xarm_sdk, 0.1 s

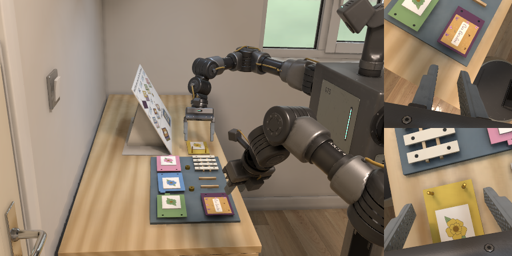R 473 -377 876, 5 47 -88, 100 -8 2, 92. L 482 179 976, 14 -55 -82, -97 -26 1, 28. Base. Camera 747 1015 1483, -16 -91 -37, -99 16 4
right.set_servo_cartesian([472.8, -377.3, 875.7, 178.7, -28.5, 86.1])
right.set_gripper_position(711)
left.set_servo_cartesian([481.8, 179.2, 976.2, 179.6, -34.7, -75.0])
left.set_gripper_position(213)
base.move(0.0, 0.0, 0.0)

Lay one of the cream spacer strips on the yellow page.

right.set_servo_cartesian([473.1, -347.7, 889.0, 179.2, -29.2, 85.9])
left.set_servo_cartesian([482.1, 179.3, 976.1, 179.6, -34.7, -75.1])
base.move(-0.2, 0.0, 0.0)
